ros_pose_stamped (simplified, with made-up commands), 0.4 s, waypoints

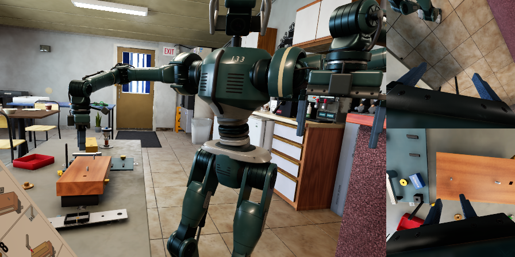R 429 -389 136, 0 0 -100, 35 94 0, 42. L 327 392 302, 0 0 -100, 0 100 0, 110. Base. Camera 843 443 373, -78 -60 -17, -61 79 7
right_pose: {position: {x: 0.4287, y: -0.3890, z: 0.1365}, orientation: {x: 0.178, y: 0.984, z: 0.002, w: 0.001}}
right_gripper: {position: 0.0422}
left_pose: {position: {x: 0.3274, y: 0.3918, z: 0.3016}, orientation: {x: 0.000, y: 1.000, z: 0.000, w: 0.000}}
left_gripper: {position: 0.1100}
base: {forward: 0.0000, left: 0.0000, turn_left: 0.000}

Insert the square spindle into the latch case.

right_pose: {position: {x: 0.4209, y: -0.5311, z: 0.1522}, orientation: {x: 0.067, y: 0.998, z: 0.000, w: 0.002}}
left_pose: {position: {x: 0.3274, y: 0.3919, z: 0.3015}, orientation: {x: 0.000, y: 1.000, z: 0.000, w: 0.000}}
base: {forward: -0.0001, left: 0.0001, turn_left: 0.000}
